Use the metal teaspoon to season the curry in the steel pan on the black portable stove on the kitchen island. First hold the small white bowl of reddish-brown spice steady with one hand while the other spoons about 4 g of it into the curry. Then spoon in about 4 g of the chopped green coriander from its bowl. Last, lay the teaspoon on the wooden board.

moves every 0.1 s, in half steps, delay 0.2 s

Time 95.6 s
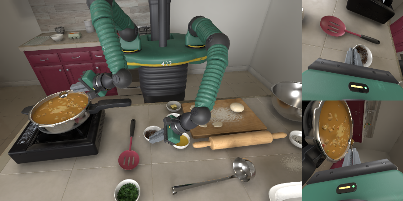C537 R410595400411532532461410482006e451517430 L492651372431570518505479598005e565561421

hold
hold
hold
hold
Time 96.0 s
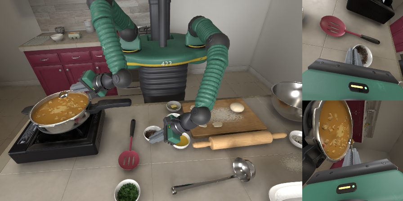C537 R410595400411532532461410482006e451517430 L492651372431570518505479598005e565561421

hold
R521494500496500496500
R545492499491502490500
R577488498482504484500
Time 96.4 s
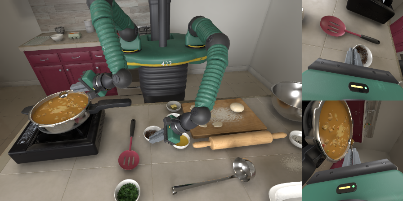C537 R410595400411533532460410483006e451517430 L492651372431570518505479598005e565561421

R601486495477506478500
R612484493474506475500
R617484492474506475500e519476518
R616486495473506473500
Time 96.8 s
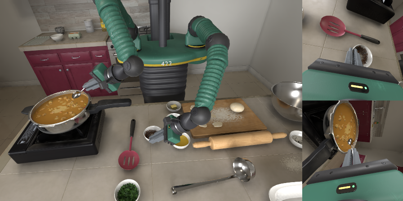C537 R428593398418549529448415496006e455512433 L492651372431570518505479598005e565561421

R615488496473506473500
R616490495473506473500
R616490495473506473500
R615492496473506470500
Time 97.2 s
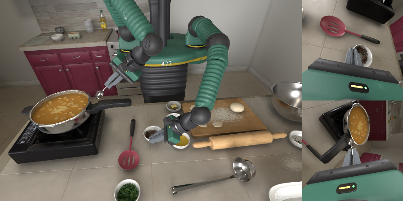C537 R453591397430568519433427514006e460506438 L492651372431570518505479598005e565561421

R611498497473506470500
R601520498472506472500
R588544499473506473500e504498504
R576570501473504473500e499504496
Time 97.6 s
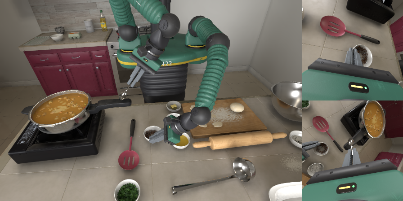C537 R477591395446584506421447531006e464502443 L492651372431570518505479598005e565561421

R566590502472504472500
R562600503473504470500
R561602505473504470500
R552600504477504475500
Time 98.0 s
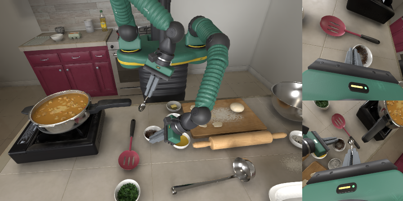C537 R493607395463592490414470542006e466502443 L493651372431570518505479598005e565561421

R542594505483504481500
R524572503489502488500
R508546503495500494500
R501522504
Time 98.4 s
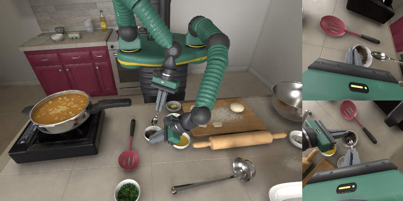C537 R503628395477595477413491548006e471506438 L493651372431570518505479598005e565561421

hold
hold
hold
hold
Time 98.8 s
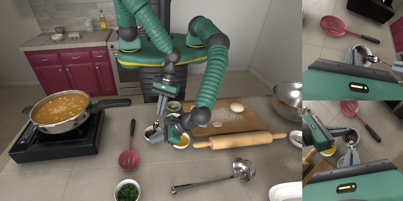C537 R504633396479595476412493548006e473509436 L493651372431570518505479598005e565561421

hold
R499498501
hold
R499498501
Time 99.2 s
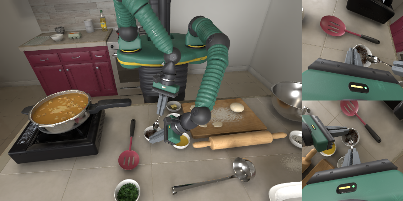C537 R504633396479595476412493548006e473509436 L493651372431570518505479598005e565561421

R499498501
hold
hold
hold
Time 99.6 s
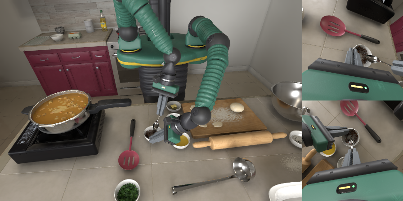C537 R504633395479595476412493548006e473509436 L493651372431570518505479598005e565561421

hold
hold
hold
hold
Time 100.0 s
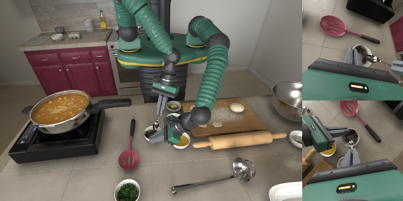C537 R504633395479595476412493548006e473509436 L493651372431570518505479598005e565561421

Re490508492
Re477516483
Re466524477
Re463528474
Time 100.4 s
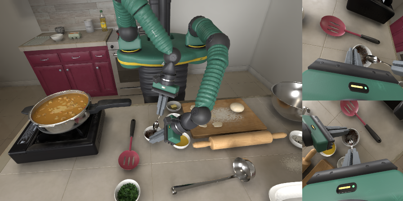C537 R504633395479595476412493548006e472509436 L493651372431570518505479598005e565561421

R500498500500502497500e462528475
R503502494502506490500e463522483
R508504490505510482500
R509504489507512478500
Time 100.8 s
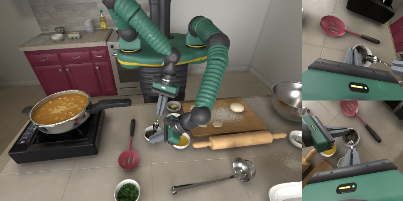C537 R504633395480595477413494549006e464514431 L493651372431570518505479598005e565561421

R506510492507512481500
R504526496503506489500
R501534501
R501528501
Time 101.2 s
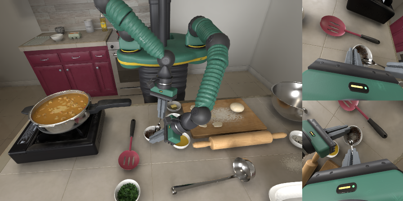C537 R505636392492598482417503556006e457517429 L493651372431570518505479598005e565561421

R499518501494504500500
R494512500485510498500
R490508498476516495500
R486506496475518493500
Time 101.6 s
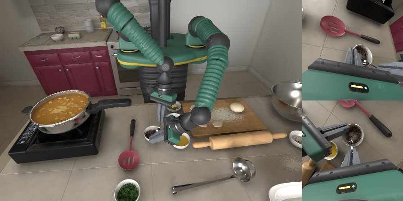C537 R505642392492598479418506558006e459520427 L492651372431570518505479598005e565561421

R485504495476518492500e504498502
R486504496478518490500
R485504498479514492500
R483502502482510495500
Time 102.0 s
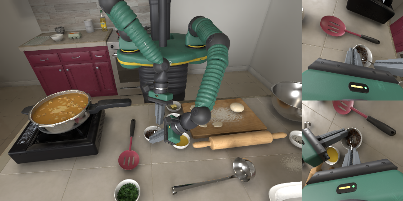C537 R502644391494593463427521565006e462517429 L493651372431570518505479598004e565561421

R484500506487506498500
R486498505492504500500
R487496504494502503500
R489494502
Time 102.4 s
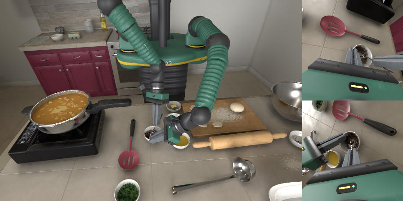C537 R499645391495588453432531567006e460519428 L492651372431570518505479598004e565561421

R489494502497500506500
R491496502494498511500
R494498503492494518500
R498500504493490528500
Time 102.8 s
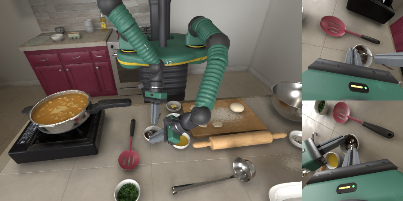C537 R497644391492586450431531566006e460519428 L492651372431570518505479598004e565561421

R501502504492488536500
R503508506491486546500
R505512506490486552500
R507512507489490553500
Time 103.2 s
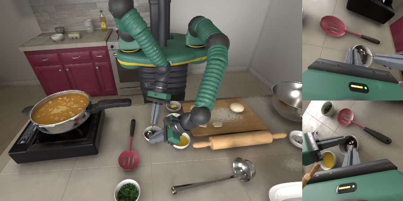C537 R496645392477580444421518558006e471522426 L492651372431570518505479598004e565561421

R507506507486492547500e591568502
R509496510480496532500e566554505
R511488509478498517500
R512486508484500509500
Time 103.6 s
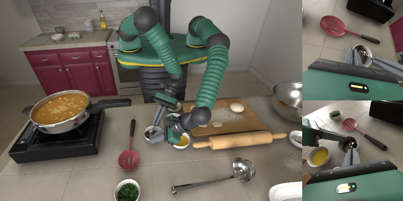C537 R498648393455562435415492552006e492535426 L493651372431570518505479598005e565561421

R514486506488500508500
R514486504484500509500
R511486501481500512500e527536506
R506486503487500509500e514530501
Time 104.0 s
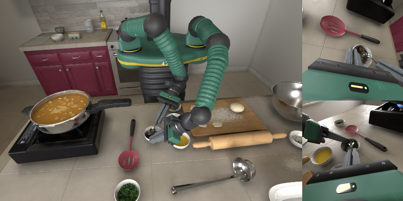C537 R501645394451549428415492553006e501541428 L493651372431570518505479598005e565561421

R501488501493500504500
hold
hold
hold
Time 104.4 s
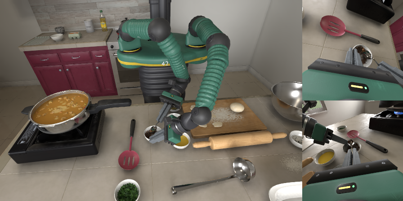C537 R502643394448540425416492553006e506546429 L493651372431570518505479598005e565561421

hold
R493486504500502500500
R487472504500506500500
R479454503500510500500
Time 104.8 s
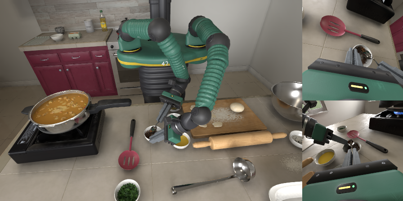C537 R502643394448540425416492553006e506546429 L493651372431570518505479598005e565561421

R470436503500514500500
R463418504500518500500e460434504
R456408505500520500500e453428508
R453404505499520501500e451422514
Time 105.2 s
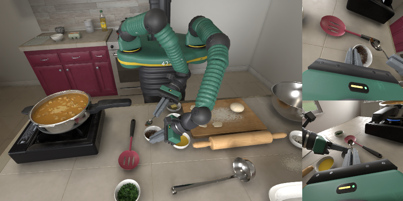C537 R497632394442541429420492560006e502537429 L493651372431570518505479598005e565561421

R455404503499520501500e454426520
R450412505499522501500e454434523
R443422506499522501500e453442526
R434440508499522501500e455454522
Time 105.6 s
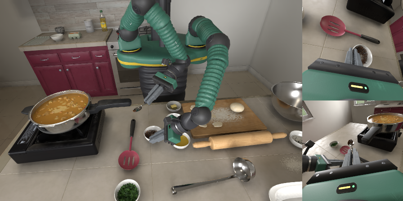C537 R488612395433541438430492571006e491521432 L493651372431570518505479598005e565561421

R423458510500522500500e455464516
R412476510500520500500e457474509
R405492511501520501500e457482503
R402498513500520500500e457488503
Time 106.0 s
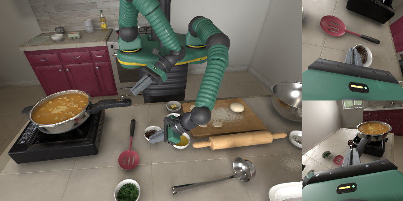C537 R473601396424541450442492581006e481509438 L493651372431570518505479598005e565561421

R402498513500520500500e456490505
R400498512500520500500
R399498513500520500500
R399498513500520500500
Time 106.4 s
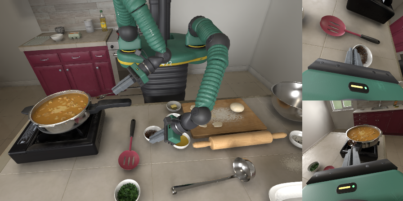C537 R451601398417541462455492589006e471505439 L493651372431570518505479598005e565561421

R400498512500520500500
R406498512503520500500e455498503
R413496511508516500500
R429496511524512500500
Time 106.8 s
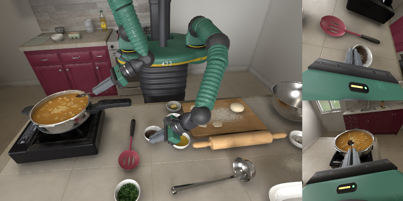C537 R429601401413542475469491595006e463503441 L493651372431570518505479598005e565561421

R451494509538510498500
R473492506554506497500
R489490502567500496500
R497488500575496494500e481526476
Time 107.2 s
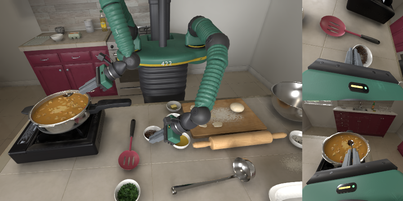C537 R415601402411546493477470593006e455502443 L492651372431570518505479598005e565561421

R500488500577494493500
R500488500575490494500
R501488501575486494500
R500486503575482494500
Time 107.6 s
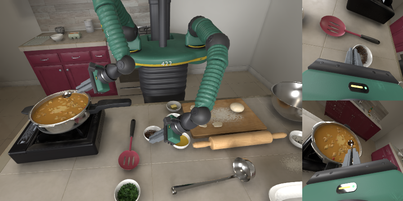C537 R414599402414547517472427563006e451507439 L492651372431570518505479598005e565561421

R499486501573478494500
R497488500565480495500e494532476
R497488500557484494500e497530479
R500490500540488496500e511518485
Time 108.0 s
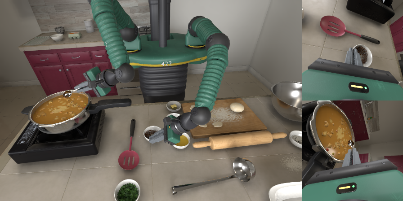C537 R414597401413539529463408511006e451514433 L492651372431570518505479598005e565561421

R501494499526492498500e520508490
R501496501513496499500
hold
hold
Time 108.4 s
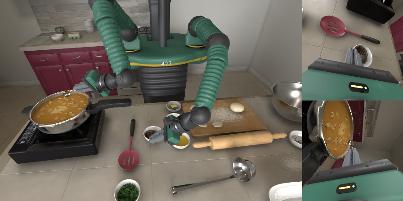C537 R413596401411532533461410483006e453517430 L492651372431570518505479598005e565561421

hold
hold
R503496503
hold
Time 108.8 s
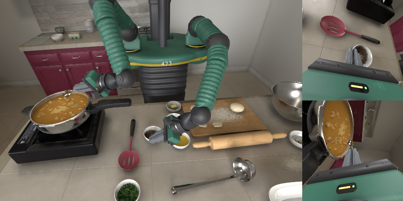C537 R413596401411532533461410482006e453517430 L492651372431570518505479598005e565561421

R504494504
hold
R503496503
R501498501
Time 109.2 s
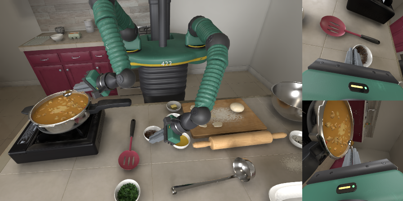C537 R413595401411532532461410482006e453517430 L492651372431570518505479598005e565561421

hold
hold
hold
hold
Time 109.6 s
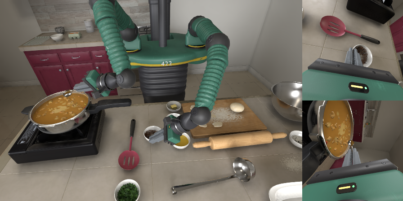C537 R413596401411532533461410482006e453517430 L492651372431570518505479598005e565561421

hold
hold
hold
hold
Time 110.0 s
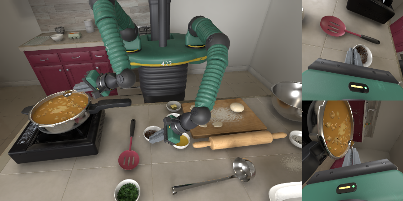C537 R413596401411532533461410482005e453517430 L492651372431570518505479598005e565561421

hold
hold
hold
hold
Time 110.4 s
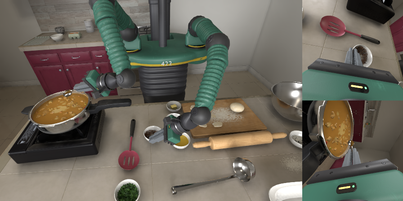C537 R413596401411532533461410482005e453517430 L492651372431570518505479598005e565561421

hold
hold
hold
R521494502493498495500
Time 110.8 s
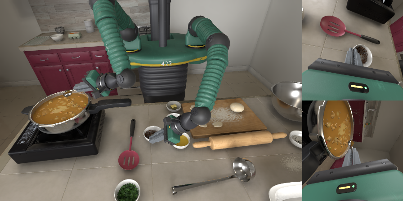C537 R413596401411532533461410482005e453517430 L492651372431570518505479598005e565561421

R547492501485498489500
R578488500475498485500
R602486500466500480500
R615486499462500475500
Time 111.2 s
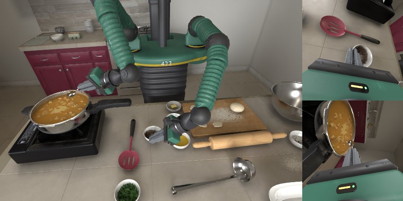C537 R420595401413539529456411489005e454514432 L492651372431570518505479598005e565561421

R619486500460498474500
R618490499459498475500
R618492499459498475500e522468537
R618494499460498474500
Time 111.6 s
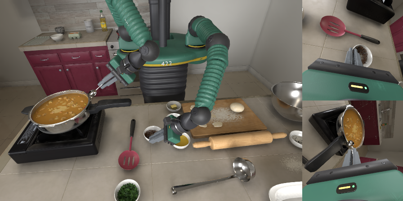C537 R441593400420558515443418510005e461504440 L492651372431570518505479598005e565561421

R616496500459498472500
R615502499459498472500
R612510499460498474500
R602534500460498474500
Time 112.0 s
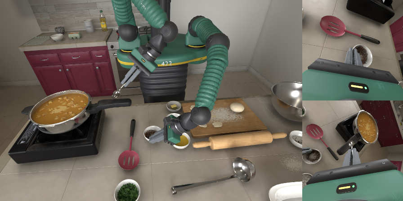C537 R470592399434574490427440534005e467497449 L492651372431570518505479598005e565561421

R592562500460498474500
R584582500460496474500
R579592501462496473500e544536463
R568594501470498473500e541544455
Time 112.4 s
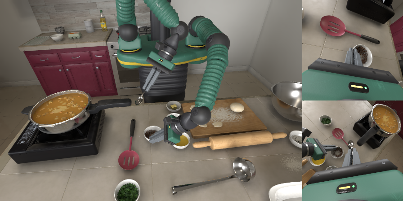C537 R489600399447579469419463546005e474496451 L493651372431570518505479598005e565561421

R552592498486500472500e528546456
R527582494510500472500e491534460
R505568490528500472500e457524461
R494548487530500476500e446518468
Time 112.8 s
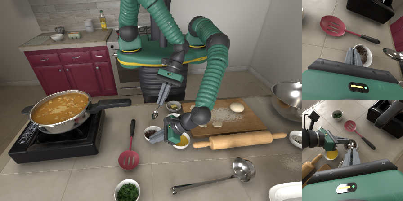C537 R505623398464581453414491550005e482505443 L493651372431570518505479598005e565561421

R491530490522498483500e456518475
R493512495
R497502503503500497500
hold
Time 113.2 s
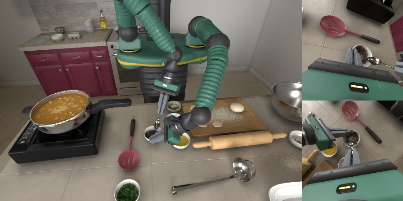C537 R504632396477592469413495549005e474509436 L493651372431570518505479598005e565561421

hold
hold
hold
R497498500
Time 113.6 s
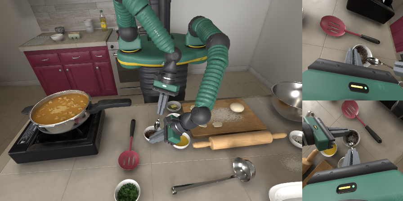C537 R504633396478593470413495549005e473509436 L493651372431570518505479598004e565561421

R496498501
hold
hold
hold
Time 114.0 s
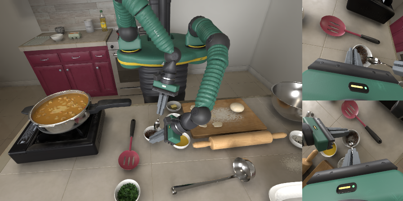C537 R504633396478593470413495549005e472509436 L493651372431570518505479598004e565561421

R491500511497506506500
R482502525494514511500
R468504542491526519500
R455506557486536526500
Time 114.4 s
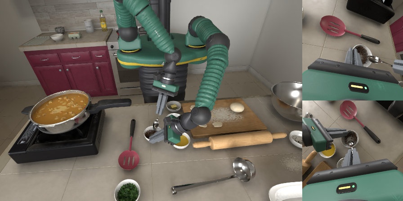C537 R502633397474592469415493551005e473510436 L493651372431570518505479598004e565561421

R449508565483542532500
R446510568481544533500
R441514566481546533500
R439520563483546535500e554568476
